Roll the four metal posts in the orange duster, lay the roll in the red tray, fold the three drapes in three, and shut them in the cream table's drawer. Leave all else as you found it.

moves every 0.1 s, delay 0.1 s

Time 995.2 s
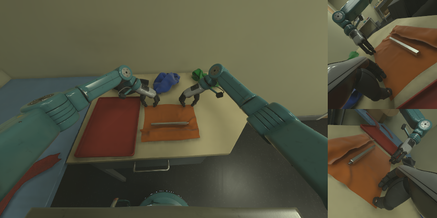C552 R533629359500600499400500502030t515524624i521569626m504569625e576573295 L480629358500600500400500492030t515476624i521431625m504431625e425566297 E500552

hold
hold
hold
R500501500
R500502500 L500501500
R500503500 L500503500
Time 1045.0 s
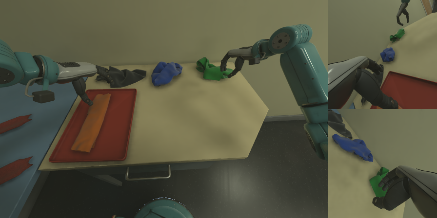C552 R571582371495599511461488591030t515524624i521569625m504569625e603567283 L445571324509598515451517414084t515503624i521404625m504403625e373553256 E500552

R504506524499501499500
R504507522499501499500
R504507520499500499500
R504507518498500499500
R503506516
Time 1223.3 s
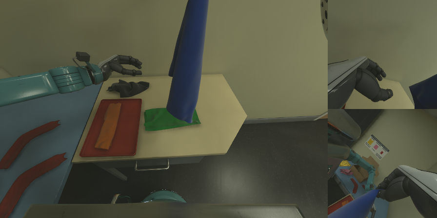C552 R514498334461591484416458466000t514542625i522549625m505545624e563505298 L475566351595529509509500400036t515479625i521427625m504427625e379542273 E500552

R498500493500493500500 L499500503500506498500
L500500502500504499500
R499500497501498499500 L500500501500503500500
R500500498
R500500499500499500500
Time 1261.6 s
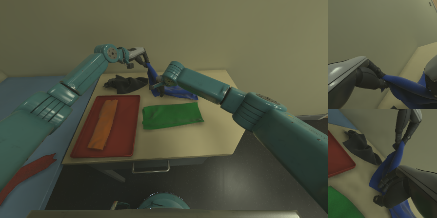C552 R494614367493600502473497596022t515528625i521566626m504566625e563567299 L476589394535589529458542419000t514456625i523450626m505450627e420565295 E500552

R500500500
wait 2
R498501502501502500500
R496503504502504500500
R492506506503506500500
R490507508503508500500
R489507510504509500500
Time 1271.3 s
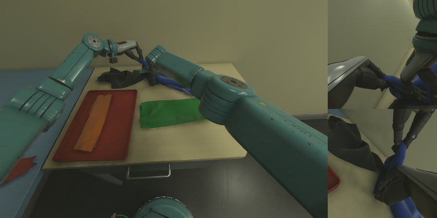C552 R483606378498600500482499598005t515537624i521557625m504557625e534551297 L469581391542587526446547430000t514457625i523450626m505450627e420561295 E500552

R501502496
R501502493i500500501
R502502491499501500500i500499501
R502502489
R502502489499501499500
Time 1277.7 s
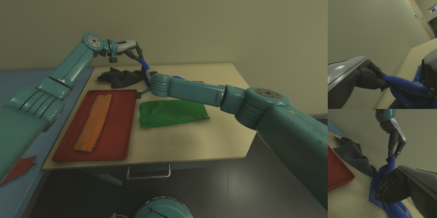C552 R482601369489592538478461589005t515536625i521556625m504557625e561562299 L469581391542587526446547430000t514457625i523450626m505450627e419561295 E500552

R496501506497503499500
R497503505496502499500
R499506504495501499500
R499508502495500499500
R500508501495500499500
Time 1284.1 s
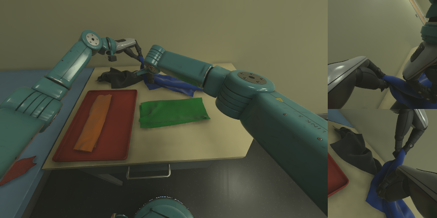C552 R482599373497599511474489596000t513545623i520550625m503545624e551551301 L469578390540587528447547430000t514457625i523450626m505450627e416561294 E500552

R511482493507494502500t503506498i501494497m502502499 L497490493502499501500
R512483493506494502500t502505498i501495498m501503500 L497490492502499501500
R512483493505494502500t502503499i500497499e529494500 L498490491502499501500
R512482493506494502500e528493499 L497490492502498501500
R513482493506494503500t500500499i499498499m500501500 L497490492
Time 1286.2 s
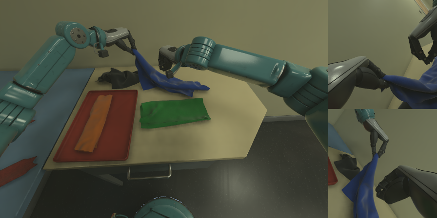C552 R499575365479591536454458578000t514543623i522551625m504549625e587547298 L466565379534586537450550429000t514456625i523450626m505450627e403561287 E500552

R510500495e510497496 L510500495 B505510500
R511501495e512497495 L511501494 B505511500
R512500494 L512500494 B506512500
R513500493 L514500493 B506513500
R514500494 L514500494 B507513500
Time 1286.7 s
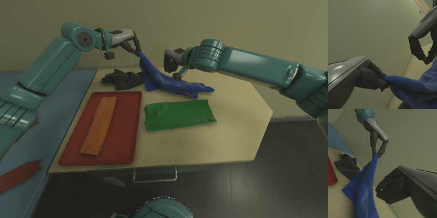C552 R506575361479591536454458578000t514543623i522551625m504549625e594547295 L473565376534586537450550429000t514456625i523450626m505450627e405562287 E500552

R514500493 L514500493 B507513500
R514500493 L514500493 B507514500
R514500493 L513500493 B506514500
R512500494 L512500493 B506513500
R512500494 L513500494 B506511500
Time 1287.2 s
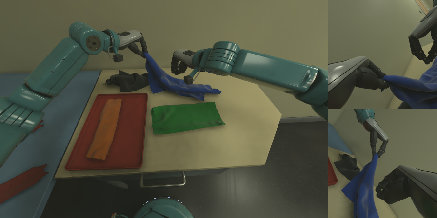C552 R513575358479591536454458578000t514543623i522551625m504549625e601547291 L480565373534586537450550429000t514456625i523450626m505450627e407563289 E500552

R511500495 L512500495e502498502 B505510500
R510500496 L509500495 B504509500
R507500496 L506499495 B504507500
R506500497 L505500497 B503505500
L504501499 B502504500
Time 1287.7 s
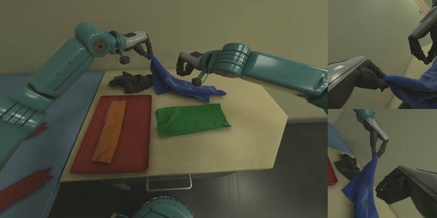C552 R517575356479591536454458578000t514543623i522551625m504549625e605547288 L484565371534586537450550429000t514456625i523450626m505450627e408563289 E500552

R501500499 L502500499
R500500499
hold
hold
hold
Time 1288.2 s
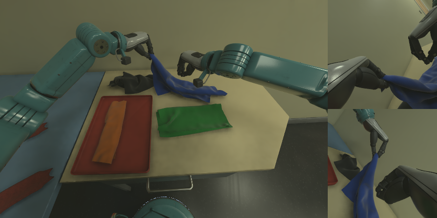C552 R518575356479591536454458578000t514543623i522551625m504549625e605547288 L484565371534586537450550429000t514456625i523450626m505450627e408563289 E500552

R497502498499502499500 L500502503501502500500
R493503496498505499500t500497501i500503501m500505500 L500505508501505499500
R488505493497509498500t500487502i500512502m500512501 L499508513502507498500
R486507491495512498500t500479501i501520501m500523502 L499509517503509497500
R484507490495512498500i499516500m500516500 L499510519503510497500
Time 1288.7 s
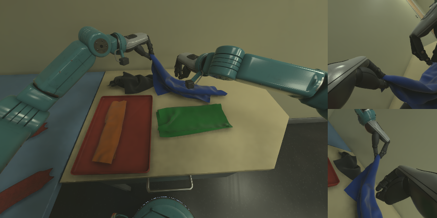C552 R513578353486593533464464586021t514529624i523564627m504565627e599548292 L485568377541584535444554437000t514457625i523450626m505450627e410563290 E500552

R484507491495512498500t501488500i499512499m500512499 L499510519503510497500
R485509494495512498500t501495500 L499511516504509497500
R485511498495511498500 L499513514503507497500
R484513502495509499500t501500500i499500499 L499514511503506498500
R484513505496509499500 L499514510503505498500
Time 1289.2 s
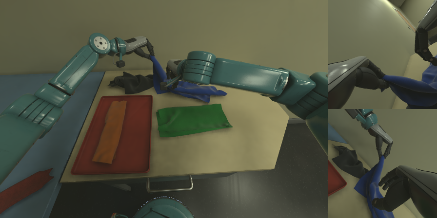C552 R506583351494596527480472594036t515521624i521572626m504572625e585550298 L484574384550580533439559448000t514457625i522450625m505450627e418565293 E500552

R485514506496509499500t500501500e473501508 L499515509502505498500
R484514507496508499500 L500515509502505498500
R485513507496508499500 L500514510502505498500
R486513506495508500500 L500514509502505498500
R488511504496506500500 L500511507501504499500
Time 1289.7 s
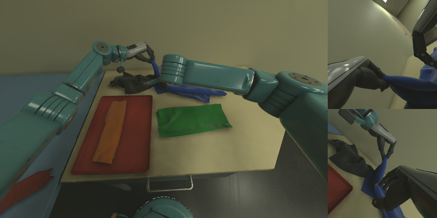C552 R497591354499598518496482598035t515522624i521571625m504572625e571552301 L484582389557577530437564456000t514457625i522451625m505450627e428564296 E500552

R492508503498504500500 L500507505501503500500
R496504501 L500504502
R499501500500501500500
R499500500
hold
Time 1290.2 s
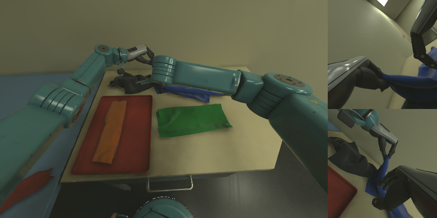C552 R496592354500599517499483599035t515522624i521571625m504572625e567553301 L484584390557577530436564458000t514457625i522451625m505450627e432561298 E500552

hold
R500501503502500500500t500502500i500498500m501497500
R499503507504500500500t500508500i500493500m501492500
R498506509505500500500t500511500i500489500m500488500
R497506510506500500500t500508500i500492500m500493500 L500500500500500499500
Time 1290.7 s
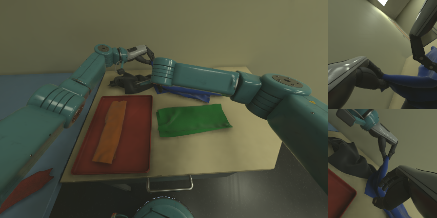C552 R495593357500598522499478598023t515528624i521566625m504565625e566554301 L484584390557577530436564457000t514457625i522451625m505450627e432561298 E500552

R497506510507500501500t500506499i500497499m500498499
R497506510507500501500t500499500i500499500m500498500
R498507510507500500500t500499500m500499500
R497506511507500500500t501508498i500494499m500496499
R497506511506499500500t500501500i500499500m500498500
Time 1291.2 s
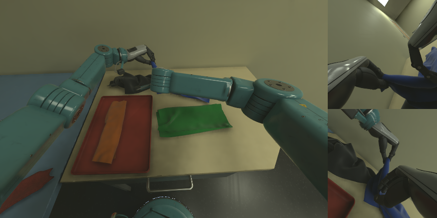C552 R493597363499594534499466594013t515532624i521561625m504561625e564557300 L484584390557576530437564457000t514457625i522451625m505450627e432561298 E500552

R497506510506500501500t500503500i500499500m500499500
R498508508504500501500t501510497i500494498m500496499
R499509505502500500500t500499500i500501500m500500501
R500509503500500500500t500507498i500495499m500497499e498500500
R500509501498500500500t499494502i500503502m500502501
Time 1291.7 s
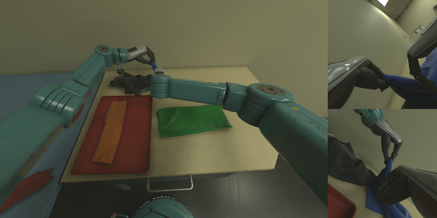C552 R493601367499592538499462592003t516539622i521557624m504558625e562559300 L484584390557576530437564457000t514457625i522451625m505450627e432561298 E500552

R500509501497500500500t500501500i500500501m500499499
R500509500t499495502i500503501m500502501
R500508501498500500500
R500507500498500500500
R500505500
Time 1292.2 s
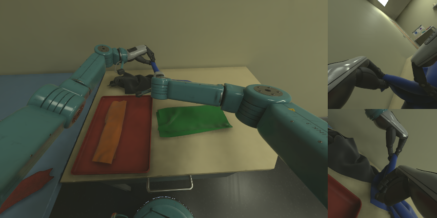C552 R492605367499594535499465594009t515535624i521559625m504559625e561560299 L484584390557576530437564457000t514457625i522451625m505450627e432561298 E500552

hold
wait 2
R502501499499500500500t501492500i500505500m500505500 L500501500
R503501497498501500500t501485500i500511500m500511500 L500502500
R503501495t501477500i500515500m500515500 L500502499
R503501494498501500500t500477500 L501502498
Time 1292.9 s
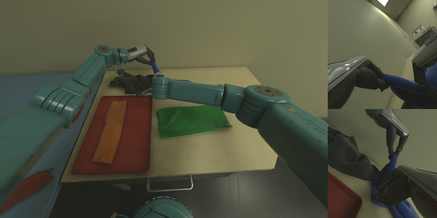C552 R493605366499594533500467594020t516530623i521566625m504566625e562560300 L484584390558576530437564457000t514457625i522451625m505450627e432561297 E500552

R504502494498501500500t500479500 L500503498
R504503494498502500500t499482500 L501503499
R504504493497502500500 L501503498
R504504493497502500500t499492501i500499500m500499500 L501503497500501501500
R504504494497502499500t499507500i500495499m500497499 L500503497
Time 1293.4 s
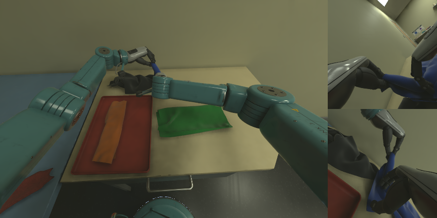C552 R495604363499595530503470595046t516514623i521575625m504575626e564560300 L485585388557576530436564458000t514457625i522451625m505450627e431564297 E500552

R504504494497502499500t500518498i500489498m500494498 L501503497500500500500
R504504494497503500500t501527495i500485496m500491497 L501503497
R505501495497503500500t500518497i500489498m500493499 L500503497
R503499495496502500500t500506500i500496500 L501503496
R502499495496501500500t499496502i500501502m500498501 L501503496
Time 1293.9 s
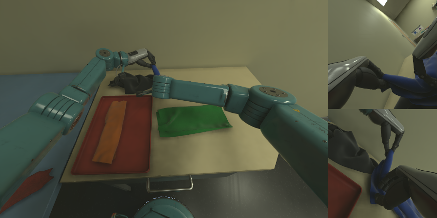C552 R497605360501597524507476597010t517538620i521560622m504566623e565561299 L485587387557577529436564457000t514457625i522451625m505450627e429567295 E500552

R501500494496501500500t499494503m500498501 L501502497
R501501494495501501500t499487503i500510502m500505501 L501502497
R501501495495501501500t499485502i500514501m500510501 L501502497
R501501496496501500500i500512501m500510501 L500502497
hold
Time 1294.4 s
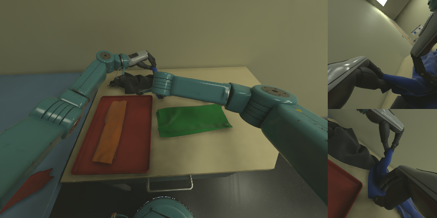C552 R498606356500599516509485598036t515522624i521573625m504573625e565560299 L486588385557577530436564458000t514457625i522451625m505450627e428569294 E500552

R500500499t500496500
Rt500497501
L501500500
Rt500498501
hold
hold
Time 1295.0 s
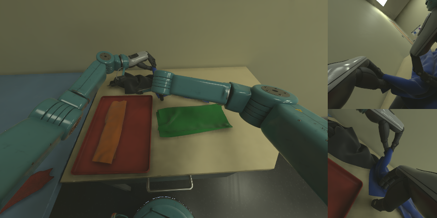C552 R498605356500599515509485598041t515519625i521575625m504575625e565560299 L486588385557577529436564458000t514457625i522451625m505450627e428569294 E500552

R500499499501500500500t500506500i500495500m500494500
R500496498502500500500t500512500i500489500m500489500e502496501
R499494498503500500500t500513500i500488500m500488500
R499493498503499500500t500512500i500488500m500488500
R499493498503499500500t500504498i500498499m500498499
R499492499504500500500t501512496i500492498m500495498
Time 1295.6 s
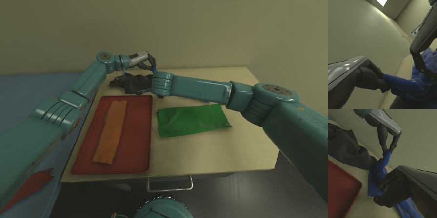C552 R497603355500598519508481598014t515532625i521561626m504561626e566559300 L486588385557577529436564458000t514457625i522451625m505450627e428569294 E500552

R499492498504500499500t500501500i500499500m500499500
R499494498503499499500t501508498i500493499m500496499
R498497501503498500500t501514495i499490497m500494498
R497499504503497500500t500498501i500500501m500499501
R496501505504497500500t500499500i500501500m500500501
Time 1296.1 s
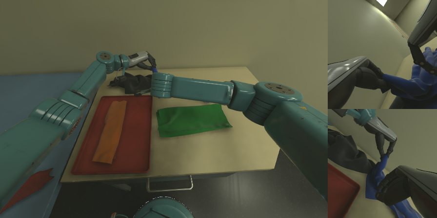C552 R497600355500597525506475597000t516543621i521554623m504556623e566558300 L486588385557577529436564458000t514457625i522451625m505450627e428569294 E500552

R496502506504497500500t500495502i500502501m500502501
R496502506504497500500t500496502i500502501
R496502506504497500500t499496502m500501500
R497503505503497500500
R497504504502498500500
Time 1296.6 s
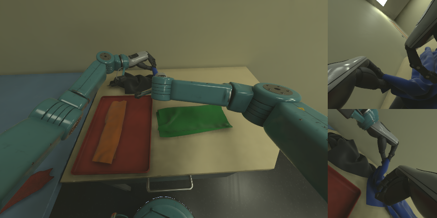C552 R494601359499595532501468595007t515536624i521558626m504558625e566559300 L486588385557577529436564458000t514457625i522451625m505450627e428569294 E500552

R499506503500499500500
R499508501498499500500
R500509501497500500500
R500508501497500500500
R500507500497500500500
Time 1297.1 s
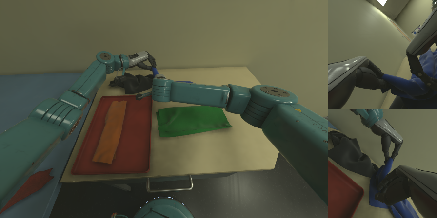C552 R494604360499595530499470595007t515536624i521558626m504558625e565561299 L486588385557577529436564458000t514457625i522451625m505450627e428569294 E500552

R500506500498500500500e499499501
R500504500
R500504500499500500500
Rt501498501
Rt501497501
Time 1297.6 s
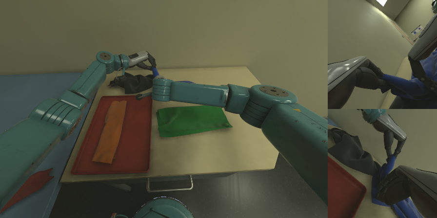C552 R494606360498596528499472596005t515538624i521558626m504558625e565560300 L486588385557577530436564458000t514457625i522451625m505450627e427569294 E500552

R501503501t501496501
R501503501498500500500 L499496501
R501503501497500500500t501495501 L499492502
R500504501496501500500 L499488502
R500504501495501500500t501495501 L499486503
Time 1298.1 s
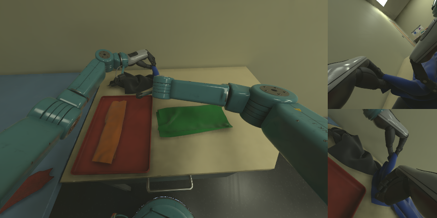C552 R494606360498597524500476597006t515537624i521558626m504558625e564560300 L485585385557577529436564458000t514457625i522451625m505450627e427568294 E500552

R501504501494501499500 L498485503
R501504501494500499500t501494501 L498487503
R501504501495500500500 L498488502
R501503500496501500500 L499490502
R500503500497501500500t500494502 L499494501
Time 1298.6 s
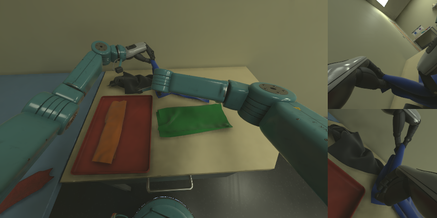C552 R494606360499599515501485599007t516536624i521558626m504558625e563559300 L484578386557577529436564458000t514457625i522451625m505450627e427565295 E500552

R500503500t499494502
Rt499494502
hold
Rt499491501i500503499m500503500
R501504500499500499500t499484501i500509500m500509501 L500501502
R501504501498500499500t500476500i500514500m500514501 L500502503
R500504502498501500500t500474499i500513500m500512500 L501501503
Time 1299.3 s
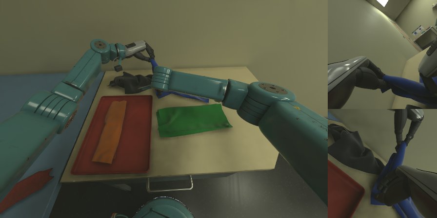C552 R494606361499599513501487599022t515529624i521566625m504566626e562558300 L484578387557577530436564458000t514457625i522451625m505450627e427564296 E500552

R500504502498501500500t500477499 L501502503
R500505502498501499500t500483499 L500502503
R501505502498500499500t500492500i501500500m500499500 L500503504
R501505502498500500500t500510500i500494499m500497499 L500502504
R501504503498501500500t501523499i500488498m500494499 L500503503501500499500
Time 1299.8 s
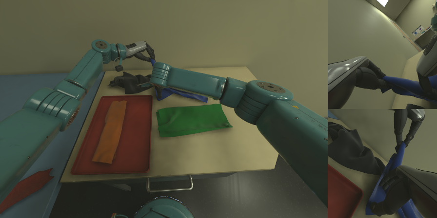C552 R494606362499600509501491600046t515512623i521573625m504572625e560558300 L484579388557577529436564458000t514457625i522451625m505450627e430562297 E500552

R501504503t502531495i499484496m500492498 L500503502
R501504504499501500500m500493498 L500505503500500500500
R500502504499501500500t501510498i500494499m500494499 L500504503
R500500503499501500500t499498502i500500502m500497501 L500503502
R500499503498500500500t498482505i501514504m500507502 L500504501
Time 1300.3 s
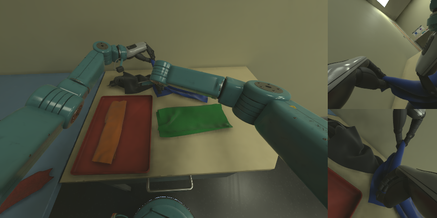C552 R494607363500600506503494600004t517541619i520557622m504563623e558558300 L484581390558576530436565458000t514457625i522451625m505450627e432560298 E500552

R501500503497500500500t498480504i501516503m500511502 L500505501
R500502501497501500500t499481503m500511501 L500506501
R500503500496501500500t499485502 L500506501
R500504500496500500500t499487501i500502500m500502500 L500506501
R500504500497500500500t500490501 L500505500
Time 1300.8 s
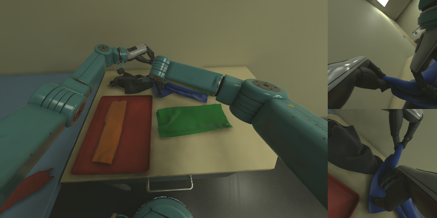C552 R494606364499600500504500600037t515520624i521572625m504573625e556557301 L484584390558576530436565458000t514457625i522451625m505450627e434560298 E500552

R500504500498500500500 L500503500
hold
Ri500502501
Rt500499500m500501501
Rt500501500i500503501
Rt500502500
Rt501503500
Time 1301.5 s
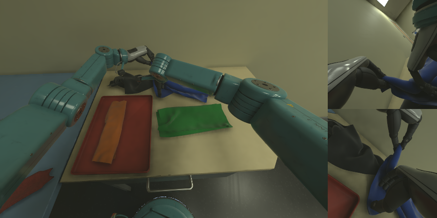C552 R494606364499600499504501600042t515515625i521572625m504573625e556556301 L484584390558576530436565458000t514457625i522451625m505450627e434560298 E500552

R501504499501500500500t501503500i500503500
R500503499504500500500t500504500
R500503499505500500500i500503500
R501502499506500499500t501504500i500499500
R501503499t501504500
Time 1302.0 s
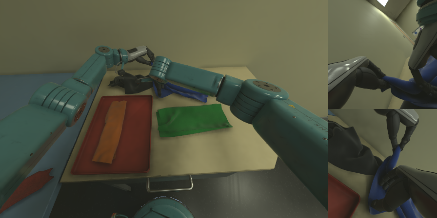C552 R494606364499600506504494600041t515518625i521575626m504574626e558557301 L484584390558576530436565458000t514457625i522451625m505450627e434560298 E500552

Rt501504500
hold
hold
R501504500501500500500
Rt500504500i500497500m500497500 L500501500
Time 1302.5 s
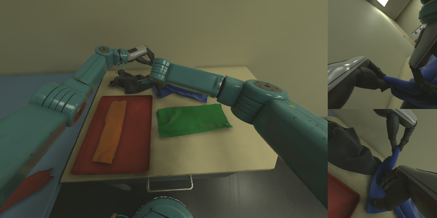C552 R494606364500600507504493600038t515521625i521573626m504574626e558557300 L484584390558576530436565458000t514457625i522451625m505450627e434560298 E500552

Rt500506499i500496499m500497499e502498500 L500502500
R501504499501499500500t501516496i500489498m500494498 L500503499
R501503498501498500500t502524493i500484496m500491497 L500503499
Rt501518495i500489497m500494498 L500503498
R500501499499499500500t500506499i500496499m500496500 L500502498
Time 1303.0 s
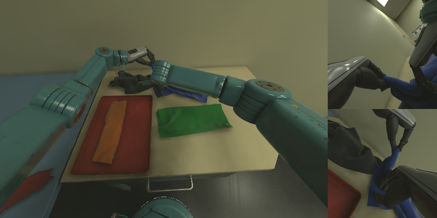C552 R494606363499600508502492600004t517542619i521558622m504565623e560557300 L484586389558576530436565458000t514457625i522451625m505450627e433561297 E500552

R500501499497499500500t498482505i500512503m500505502 L500503498
R500502500496500500500 L500503498
hold
Rt500489502
Rt500490501
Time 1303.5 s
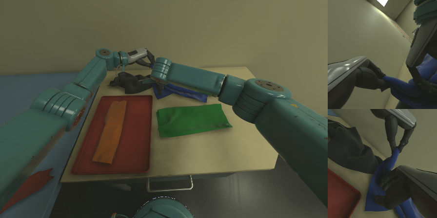C552 R494606363499600504502496600027t515528624i521570625m504569625e559557301 L484587389557576530436565458000t514457625i522451625m505450627e432563297 E500552

R500500500t500491501
Rt500491501
R500501500
Rt501496501
Rt501498501
hold
Rt501500500
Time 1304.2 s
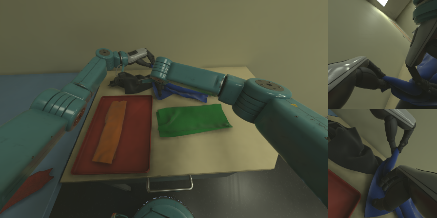C552 R494606363499600504502496600034t515521625i521570625m504569625e559556301 L484587389558576530436565458000t514457625i522451625m505450627e432563297 E500552

R500502500501500500500t501500500
R500501499505500500500t501501500
R500500498508500500500
R500500498510499500500t501502500
R500501498510498500500t501502500
R500501498507496500500t501502500
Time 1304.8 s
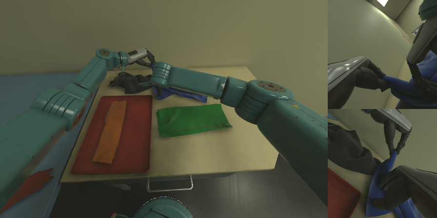C552 R494605363499599515500485599033t515522625i521570625m504569625e562558300 L485587389558576530436565458000t514457625i522451625m505450627e432563297 E500552

R499502499504494500500t501502500
R499502501501492500500
R499503501498491500500t500501500
R499503502495494499500
R500504502492497499500
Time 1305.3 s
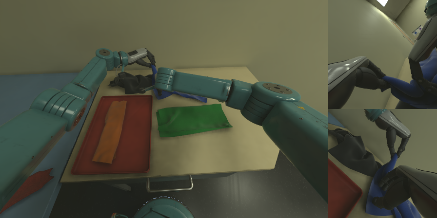C552 R493605363497598517488482598030t516525624i521570625m504569625e565558300 L484587389558576530436565458000t514457625i522451625m505450627e432563297 E500552

R500505503490499499500
R500505503490500499500
R500505503490500499500t499499500
R500505502492500499500
R500504501496500499500
